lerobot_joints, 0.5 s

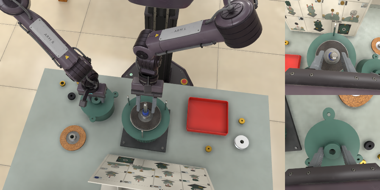R joints 82 45 -125 103 -51 -14 -36, 389 -224 89, 0 0 -100, 1 -100 0, 48. L joints 102 3 -125 109 -62 -28 15, 454 7 223, 50 1 -86, 2 -100 0, 45. Torso joints 854. Base. Camera 842 75 1178, -42 -8 -90, -16 99 -2
{"right_j1.pos": 82.1, "right_j2.pos": 45.2, "right_j3.pos": -125.2, "right_j4.pos": 102.7, "right_j5.pos": -50.8, "right_j6.pos": -14.0, "right_j7.pos": -36.4, "right_grip.pos": 43, "left_j1.pos": 102.2, "left_j2.pos": 3.4, "left_j3.pos": -124.9, "left_j4.pos": 108.9, "left_j5.pos": -61.6, "left_j6.pos": -28.4, "left_j7.pos": 15.1, "left_grip.pos": 41, "t1.pos": 853.9, "forward.pos": 0.0, "left.pos": 0.0, "turn_left.pos": 0.0}

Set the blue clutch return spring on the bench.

{"right_j1.pos": 81.8, "right_j2.pos": 45.1, "right_j3.pos": -125.3, "right_j4.pos": 102.5, "right_j5.pos": -50.5, "right_j6.pos": -14.3, "right_j7.pos": -36.5, "right_grip.pos": 54, "left_j1.pos": 99.5, "left_j2.pos": 2.4, "left_j3.pos": -127.6, "left_j4.pos": 106.6, "left_j5.pos": -58.6, "left_j6.pos": -30.2, "left_j7.pos": 13.2, "left_grip.pos": 10, "t1.pos": 855.8, "forward.pos": -0.1, "left.pos": -0.1, "turn_left.pos": 0.0}
